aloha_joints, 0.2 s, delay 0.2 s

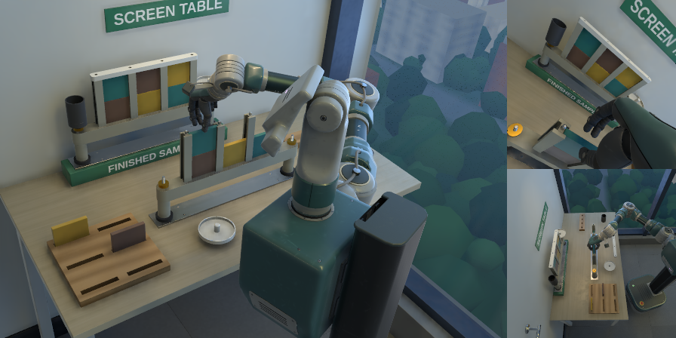R joints 100 65 -86 109 -115 83 -118, 564 -286 286, 1 -1 -100, 95 -32 1, 22, tips 15 28 125, 24 65 126, 6 65 125, -10 41 59, -22 41 53. Torso joints 640. Base. Camera -298 678 1073, 47 -67 -58, -78 -62 7
[1.740, 1.140, -1.501, 1.896, -2.013, 1.450, -2.068, 0.23, 0.015, 0.028, 0.125, 0.024, 0.065, 0.126, 0.006, 0.065, 0.125, -0.010, 0.041, 0.059, -0.022, 0.041, 0.053, 0.640, 0.000, 0.000, 0.000]

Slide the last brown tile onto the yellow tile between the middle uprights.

[1.794, 0.979, -1.520, 1.911, -1.995, 1.540, -1.922, 0.26, 0.015, 0.026, 0.125, 0.024, 0.067, 0.126, 0.006, 0.067, 0.126, -0.010, 0.040, 0.065, -0.021, 0.039, 0.057, 0.640, 0.000, 0.000, 0.000]
